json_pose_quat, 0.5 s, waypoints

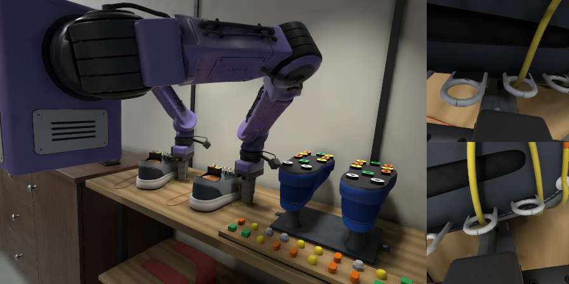R 547 -186 816, 0 0 -100, 100 3 0, 4. L 555 107 815, 0 0 -100, 93 36 0, 4. Base. Camera -131 -578 1124, 77 61 -17, 63 -78 5
{"right": {"position": [0.547, -0.186, 0.816], "rotation": [0.002, -0.697, -0.717, 0.002], "gripper": 0.004}, "left": {"position": [0.555, 0.107, 0.815], "rotation": [0.000, 0.564, 0.826, -0.001], "gripper": 0.004}, "base": [0.000, 0.000, 0.000]}

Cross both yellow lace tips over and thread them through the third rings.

{"right": {"position": [0.546, -0.170, 0.908], "rotation": [0.015, -0.901, -0.432, -0.029], "gripper": 0.000}, "left": {"position": [0.549, 0.120, 0.908], "rotation": [-0.018, 0.814, 0.580, 0.027], "gripper": 0.000}}
